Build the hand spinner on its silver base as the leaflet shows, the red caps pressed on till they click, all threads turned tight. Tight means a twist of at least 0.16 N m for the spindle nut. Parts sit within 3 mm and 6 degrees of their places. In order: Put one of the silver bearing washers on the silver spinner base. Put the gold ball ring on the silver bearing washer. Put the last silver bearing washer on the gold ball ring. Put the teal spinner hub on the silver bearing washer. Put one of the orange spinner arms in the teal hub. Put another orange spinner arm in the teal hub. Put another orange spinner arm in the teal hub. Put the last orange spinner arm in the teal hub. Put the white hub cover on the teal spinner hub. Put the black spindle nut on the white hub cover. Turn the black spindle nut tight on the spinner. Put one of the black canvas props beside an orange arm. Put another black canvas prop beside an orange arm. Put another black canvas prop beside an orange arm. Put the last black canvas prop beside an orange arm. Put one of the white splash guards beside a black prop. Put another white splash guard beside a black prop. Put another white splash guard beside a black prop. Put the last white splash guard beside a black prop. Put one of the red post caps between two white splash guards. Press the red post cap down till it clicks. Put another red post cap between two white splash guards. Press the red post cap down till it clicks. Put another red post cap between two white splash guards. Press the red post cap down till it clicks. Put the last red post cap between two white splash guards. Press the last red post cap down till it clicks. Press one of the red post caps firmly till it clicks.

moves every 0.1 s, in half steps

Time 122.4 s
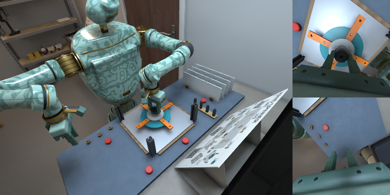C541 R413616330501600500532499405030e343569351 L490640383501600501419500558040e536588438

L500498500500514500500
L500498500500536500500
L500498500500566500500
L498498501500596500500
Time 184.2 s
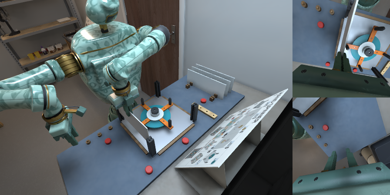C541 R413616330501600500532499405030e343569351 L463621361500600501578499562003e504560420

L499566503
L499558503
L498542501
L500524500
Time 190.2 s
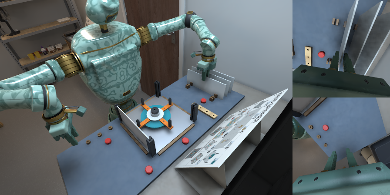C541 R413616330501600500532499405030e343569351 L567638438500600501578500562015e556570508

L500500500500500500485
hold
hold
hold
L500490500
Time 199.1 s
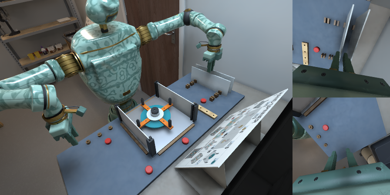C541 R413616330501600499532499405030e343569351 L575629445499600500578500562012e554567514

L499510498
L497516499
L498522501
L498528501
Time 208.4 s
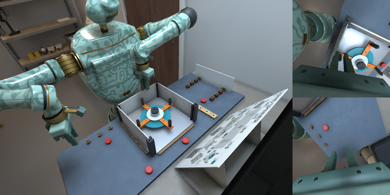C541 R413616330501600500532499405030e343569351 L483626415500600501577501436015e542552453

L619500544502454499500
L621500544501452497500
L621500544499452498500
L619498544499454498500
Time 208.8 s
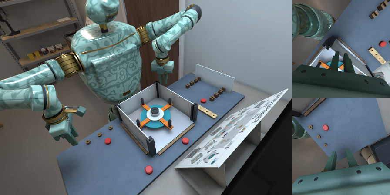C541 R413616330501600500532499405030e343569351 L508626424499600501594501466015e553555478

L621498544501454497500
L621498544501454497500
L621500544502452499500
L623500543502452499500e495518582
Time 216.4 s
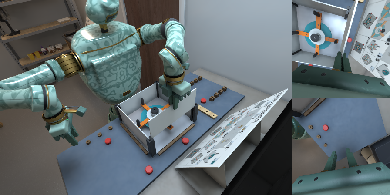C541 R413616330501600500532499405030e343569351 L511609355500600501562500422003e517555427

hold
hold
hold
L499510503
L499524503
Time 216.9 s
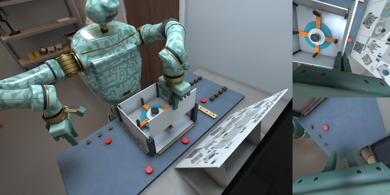C541 R413616330501600500532499405030e343569351 L511610356500600501562500421003e517556428

L501542502
L500556500
L499568503
L499570503
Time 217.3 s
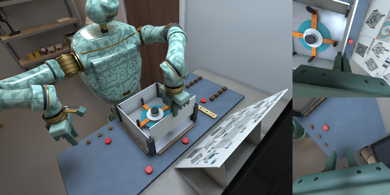C541 R413616330501600500532499405030e343569351 L511621356500600501562500421003e520562427

L501566502
L500558500
L498542501
L498524501
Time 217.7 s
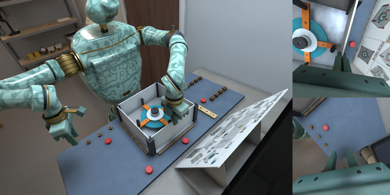C541 R413616330501600500532499405030e343569351 L511634356500600501562500421003e521569426

L499510503
hold
hold
hold
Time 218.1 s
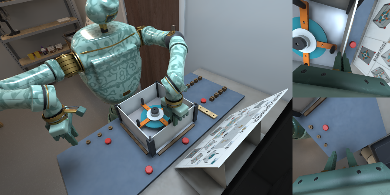C541 R413616330501600500532499405030e343569351 L511635356500600500562500421003e521569427

R500498500500500500516 L500502500500500500510
L498502501500500500509
hold
hold
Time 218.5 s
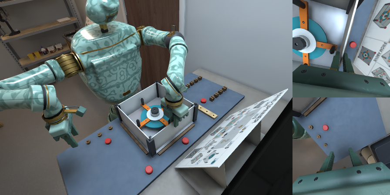C541 R413616330501600500532499405046e343569351 L511636356500600501562500421012e521570426

L501490502
L501478502
L503456505500498500500
L504428513
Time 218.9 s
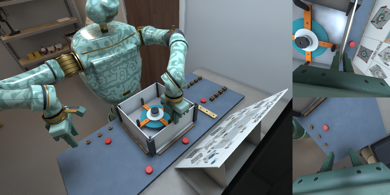C541 R413616330501600500532499405046e343569351 L511629356500600501563500422012e521567427

L517420534500496500500
L533436564500494500500
L547460588500490500500
L554482603503488501500
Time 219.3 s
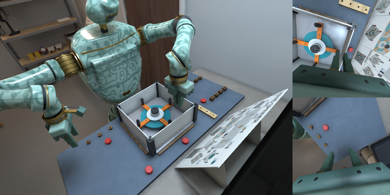C541 R413616330501600500532499405046e343569351 L519617370501600500567499425012e532557438

R503506505 L555494609503488501500
R505518511 L556498611501488502500
R517542530498496501500 L556500611500488500500
R533572555498494501500 L556500611502488499500
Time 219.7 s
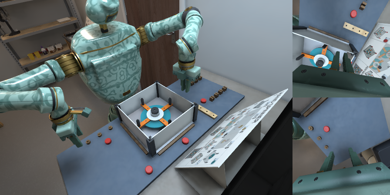C541 R415623334501600499534499406046e344570351 L530617393500600500573500431012e547554460

R547592573498492501500 L556502611503488501500
R552600584500492500500 L558500610503488501500
R549596578500492500500 L558500610503486501500
R537586562499494498500 L556500611502486499500
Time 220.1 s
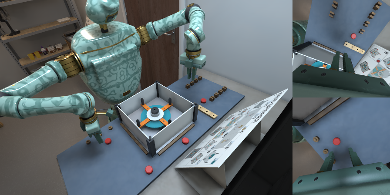C541 R426643350500600498539499408046e354574345 L542617416500600500579500438012e554555484

R523566538 L556502611502488499500
R511540519501498497500 L556500611502488499500
R503518505 L553500605503488501500
L549500596503490501500
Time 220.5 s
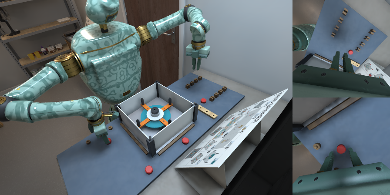C541 R428651354501600499540499408046e358578343 L553617438499600500584501445012e554560508

R499502498 L538502573502492499500
L522502545
L510502522502498499500
L504498509
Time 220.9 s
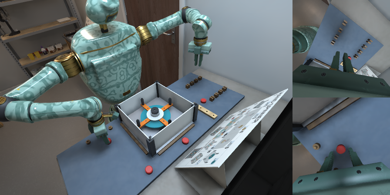C541 R428651354501600499540499408046e358579343 L557617446500600500585501448012e552564518

hold
hold
hold
R499504503
R499510503
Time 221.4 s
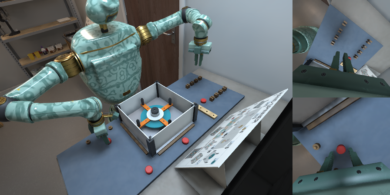C541 R428652354501600499540499408046e358579343 L557617447500600501585501448012e552564518

R499518503
R498522501
R498526501
R500524500
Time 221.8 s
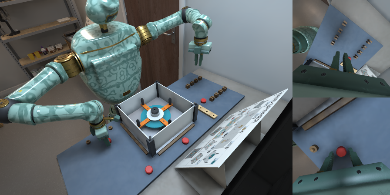C541 R428657354501600499540499408046e359581343 L557617447500600501585501448012e552564518

R501514502
hold
hold
hold
R500500500500500500460
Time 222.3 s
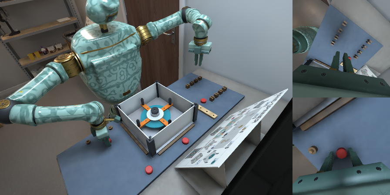C541 R428658354501600499540499408046e359582342 L557617447500600501585501448012e552564518

R500500500500500500460
R498500501500500500469
hold
R500492500
R500476500
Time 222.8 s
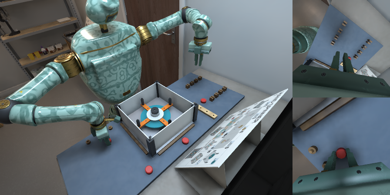C541 R428658354501600499540499408030e359581342 L557617447500600501585501448012e552564518

R500450500
R501424502
R512408516500496500500
R532402538501492502500e535452490
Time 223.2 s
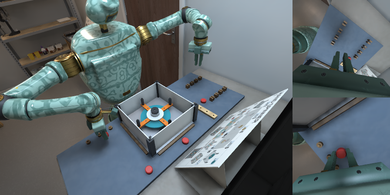C541 R429643355501600499541498409030e358576343 L557617447500600501585501448012e552564518

R554402561501488502500e572444483 L500500500
R572404581500484500500
R581424594500482500500
R583454598502482499500
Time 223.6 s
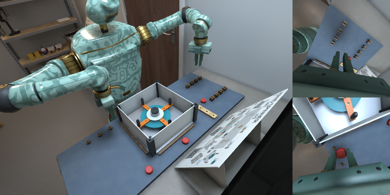C541 R443624371501600498550498413030e377564340 L557617446500600501585501448012e552564518

R586478599502482499500
R586494599502482499500
R586500599502480499500
R587500598502480499500
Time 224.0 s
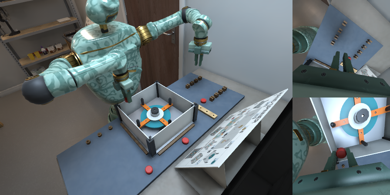C541 R460621391500600499561499421030e407561343 L557617446500600501585501448012e552564518

R586500599502482499500
R586502600501482497500
R586502599501480497500
R586502599502480499500
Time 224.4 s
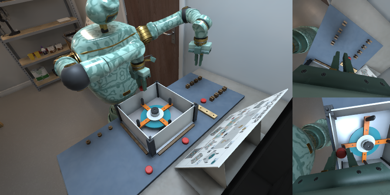C541 R478621412500600499572499430030e432560356 L557617446500600501585501448012e552564518

R584500595502482499500
R579500589501484497500
R560502569501488497500
R537506544501492497500
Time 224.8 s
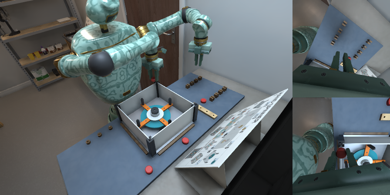C541 R493621429500600499579499439030e448560373 L557617447500600501585501448012e552564518

R519508520
R505510506
R501510502
hold
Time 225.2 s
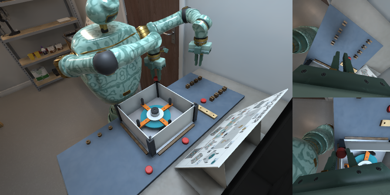C541 R495623432501600499580499440030e450562376 L557617446500600501585501448012e552564518

R500502500
hold
hold
R500500500500498500500
hold
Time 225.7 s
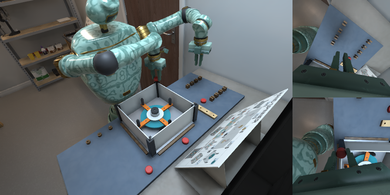C541 R496624432501600499580499441030e450562376 L557617446500600501585501448012e552564518

hold
R498498501
R498502501
R499506503
R499510503
R501510502
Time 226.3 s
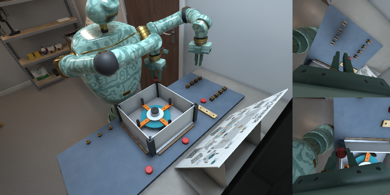C541 R496625432501600499580499441030e451563376 L557617446500600501585501448012e552564518

R500510500
R500508500
R498506501
hold
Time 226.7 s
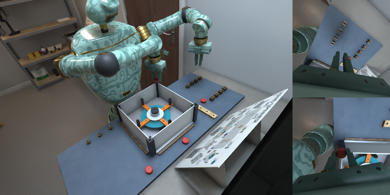C541 R496627432501600499581499441030e451564376 L557617446500600501585501448012e552564518

hold
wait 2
R500500500500498500510
hold
R500500500500500500500
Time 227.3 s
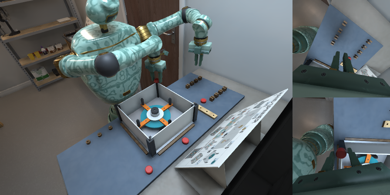C541 R496627432501600499581499441040e451564376 L557617446500600501585501448012e552564518

R498500501
R498494501
R498482501
R497476499
R498480501
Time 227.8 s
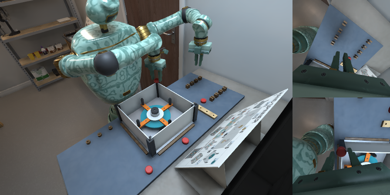C541 R496624432501600499581499441040e451562376 L557617447500600501585501448012e552564518

R500488500
R500494500
hold
hold
hold
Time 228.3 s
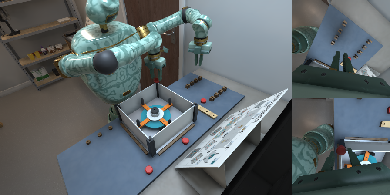C541 R496623432501600500581499441040e450561376 L557617446500600501585501448012e552564518

R498500501500500500460
hold
hold
hold
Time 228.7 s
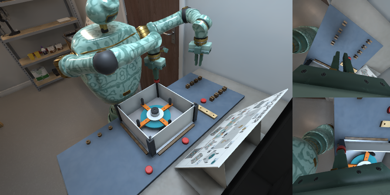C541 R495623432501600500581499441000e450561376 L557617446500600501585501448012e552564518

R500502500
R500506500
R498508501
R498506501
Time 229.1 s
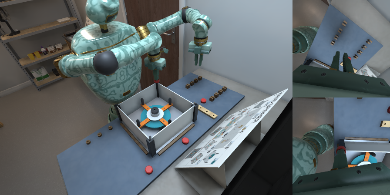C541 R496624432501600500581499441000e450562376 L557617446500600501585501448012e552564518

R498506501
hold
hold
hold
R498512501
R498518501
R498522501
R498524501
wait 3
